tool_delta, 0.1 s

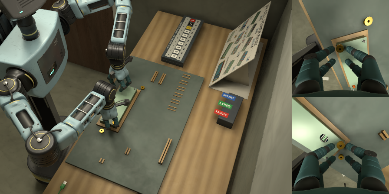R -153 1132 714, 0 100 0, 33 0 -94, 25, tips 19 -21 131, 19 21 131, -19 20 131, -19 -20 131. L -122 1133 920, 0 100 0, 77 0 -63, 25, tips 19 20 131, 19 -21 131, -19 -20 131, -19 20 131. Base. Camera 1199, 0 80 60, 100 0 0

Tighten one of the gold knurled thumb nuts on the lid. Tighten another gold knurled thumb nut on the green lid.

R503511500500500429499i500500500m500500500r500500500 L503511499499500429499t500501500i500500500m500501500r500500500
